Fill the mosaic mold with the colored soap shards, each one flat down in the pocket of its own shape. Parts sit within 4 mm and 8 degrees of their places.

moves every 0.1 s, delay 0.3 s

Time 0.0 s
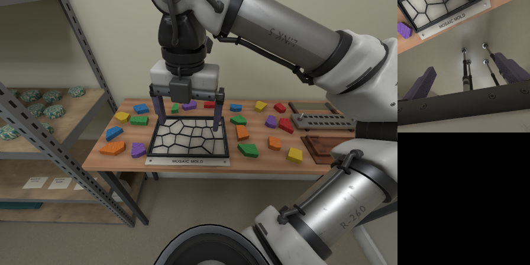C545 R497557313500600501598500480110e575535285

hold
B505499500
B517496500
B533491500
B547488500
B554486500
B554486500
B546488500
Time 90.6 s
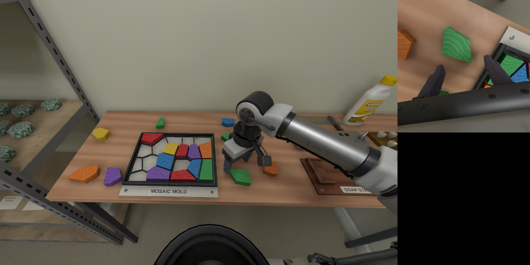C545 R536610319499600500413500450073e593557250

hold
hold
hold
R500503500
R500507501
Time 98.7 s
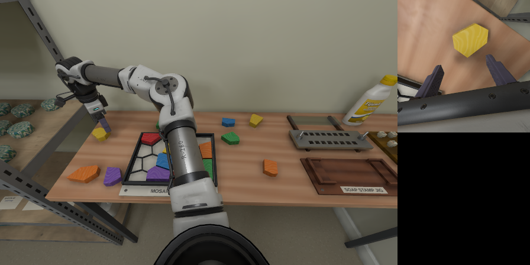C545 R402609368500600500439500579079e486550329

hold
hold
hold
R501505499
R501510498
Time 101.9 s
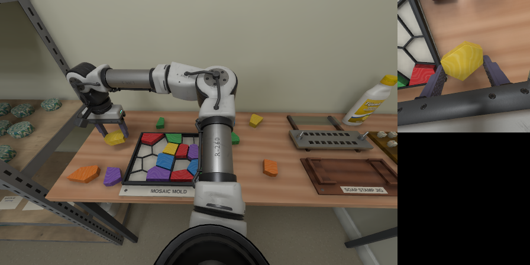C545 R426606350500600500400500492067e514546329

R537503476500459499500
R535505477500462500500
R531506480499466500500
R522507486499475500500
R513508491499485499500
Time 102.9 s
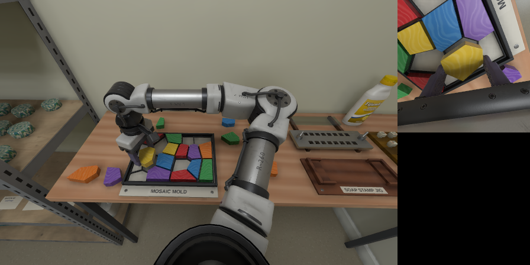C545 R455610331500600500463500407067e545555323

R500500500
R500501500
R500503501
R499507502500501501500
R499510502
R500511501
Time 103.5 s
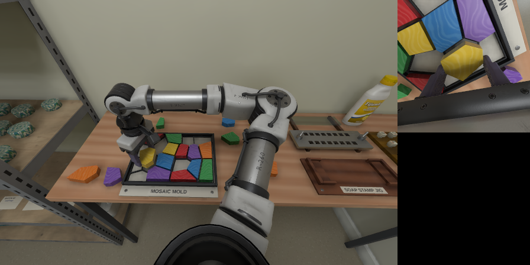C545 R455611331500600500463500407067e545555323

R500510500
R500510500
R500508500
R500506500
R500504500
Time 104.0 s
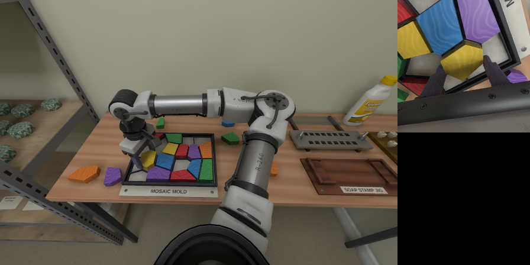C545 R455616332500600500462500407067e545558323

R500503500
hold
hold
hold
hold
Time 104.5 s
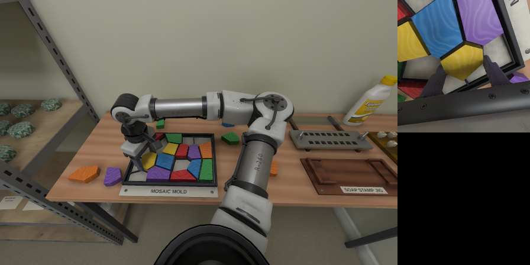C545 R455618332499600500463500407067e545559324

R500501500500500500510
R500501500500500500506
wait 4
R500497500
R500491500
R501485506500498500500
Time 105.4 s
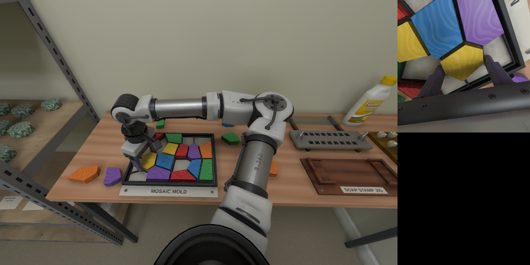C545 R455618332500600500463500407073e545559324

R501480516500495500500
R502480529500492500500
R502485540500489500500
R503491547500487500500
R504495549501486500500
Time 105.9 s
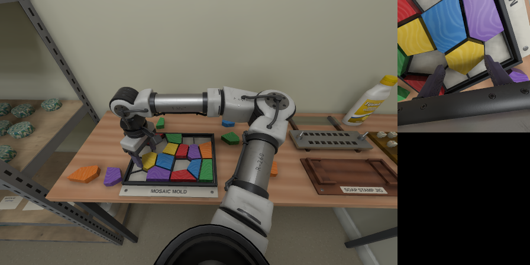C545 R455613334499600500465500406073e545557323

R504497549501485500500
R503498549501485500500
R503500549501486500500
R503501549501486500500
R504502547501486500500
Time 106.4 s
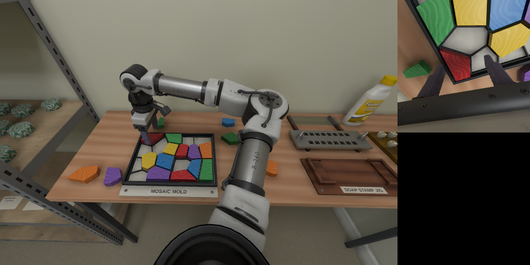C545 R457608357499600499487499401073e542558325

R504504544501487499500
R503506535501490499500
R501507523501493500500
R500506512
R500503504501499500500
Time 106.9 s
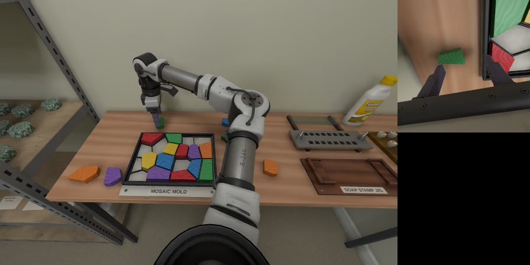C545 R459609380500600499512499401073e533561329

hold
hold
R500504500
R500508499
R500513498
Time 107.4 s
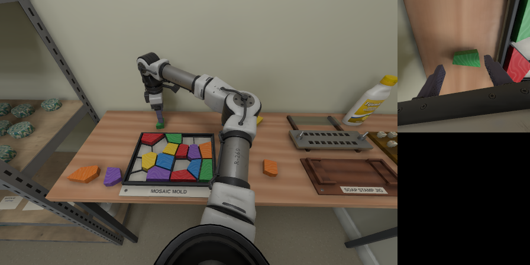C545 R460611387500600500518500402073e530562330

R500515499
R500515499
R500512500
R500507500
R500504500
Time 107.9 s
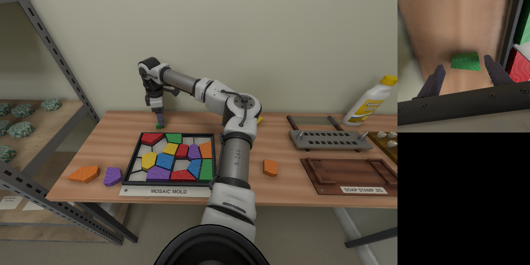C545 R460616386500600500518500402073e530564331

hold
R500501500500500500481
hold
hold
hold
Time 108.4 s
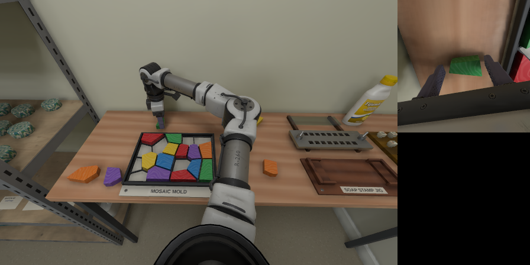C545 R460620386500600500518500402073e531566331

hold
hold
R500496500
R500491500
R499482496
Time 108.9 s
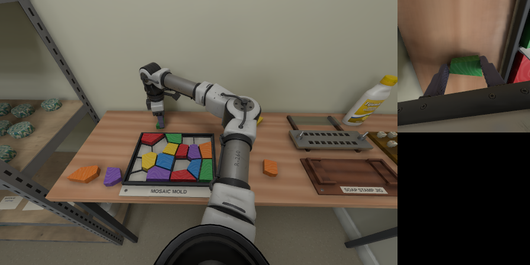C545 R460620386500600500518500402058e531566331

R497474489500499500500
R495472476500498500500
R492478462500498500500e511491495
R490486452499497500500
R489492448499497500500
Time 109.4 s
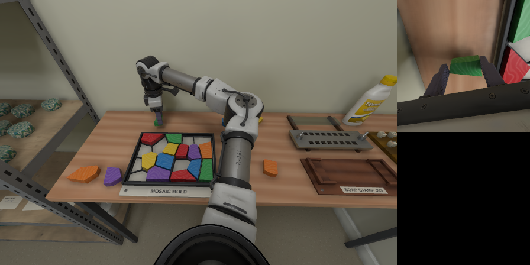C545 R459613384500600500518500402058e531563330

R489495448499497500500
R489497447499496500500
R489499447499496500500
R489501447499497500500
R489503449499497500500
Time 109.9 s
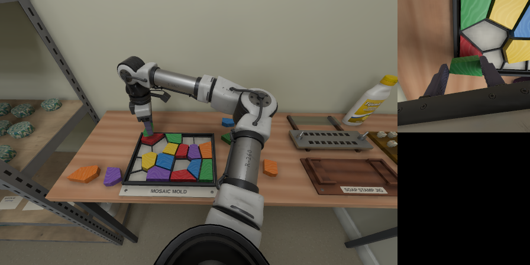C545 R454605359500600501524501403058e537559327

R490505454499497500500
R492507463499497500500
R494507476
R497506487
R499505495
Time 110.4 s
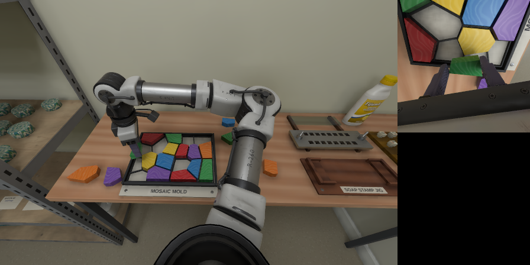C545 R448606334500600500529500404058e538557327

R500504499
hold
hold
hold
R500503501
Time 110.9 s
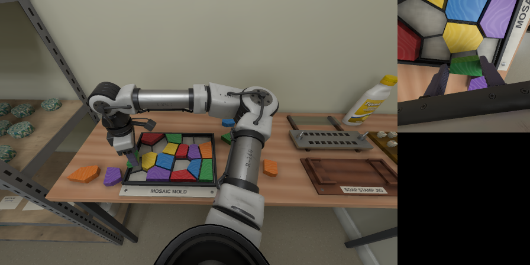C545 R447609329500600500530500405058e537557327

R500507501500500501500
R500510501
R500512501
R500511501
R500510500
R500507500
